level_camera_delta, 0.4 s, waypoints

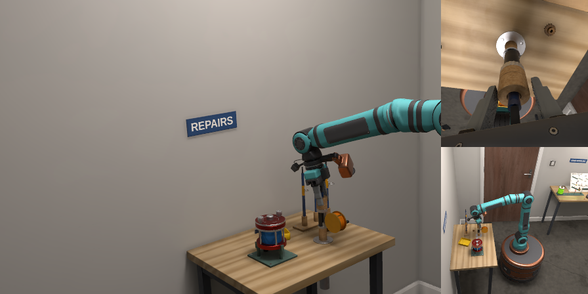R 328 566 1646, 19 97 -12, 51 0 86, 48. Base. Camera 722, -2 20 98, 100 8 0

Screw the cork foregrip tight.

R500499504501387500500 B500500500
